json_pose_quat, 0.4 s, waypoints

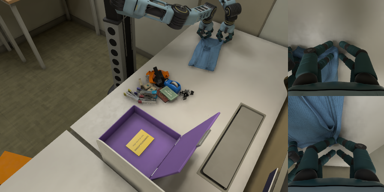R 407 223 772, 0 34 -94, -100 0 0, 2, tips 19 -9 129, 19 9 130, -19 9 129, -19 -8 129. L 531 237 770, 0 21 -98, 100 0 0, 14, tips 19 15 131, 19 -15 131, -19 -14 131, -19 15 131. Base. Camera 586 -1025 1563, -29 57 -77, 89 45 0
{"right": {"position": [0.407, 0.223, 0.772], "rotation": [0.121, -0.697, 0.696, 0.121], "gripper": 0.002, "thumb": [0.019, -0.009, 0.129], "index": [0.019, 0.009, 0.130], "middle": [-0.019, 0.009, 0.129], "ring": [-0.019, -0.008, 0.129]}, "left": {"position": [0.531, 0.237, 0.770], "rotation": [0.073, -0.702, -0.704, -0.074], "gripper": 0.014, "thumb": [0.019, 0.015, 0.131], "index": [0.019, -0.015, 0.131], "middle": [-0.019, -0.014, 0.131], "ring": [-0.019, 0.015, 0.131]}, "base": [0.000, 0.000, 0.000]}

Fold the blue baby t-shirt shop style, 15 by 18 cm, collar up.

{"right": {"position": [0.407, 0.223, 0.770], "rotation": [0.121, -0.697, 0.696, 0.122], "gripper": 0.000, "thumb": [0.019, -0.003, 0.127], "index": [0.019, -0.003, 0.124], "middle": [-0.019, -0.003, 0.124], "ring": [-0.019, 0.003, 0.124]}, "left": {"position": [0.531, 0.237, 0.768], "rotation": [0.074, -0.702, -0.704, -0.075], "gripper": 0.001, "thumb": [0.019, 0.011, 0.130], "index": [0.019, -0.008, 0.130], "middle": [-0.019, -0.009, 0.130], "ring": [-0.019, 0.008, 0.130]}}
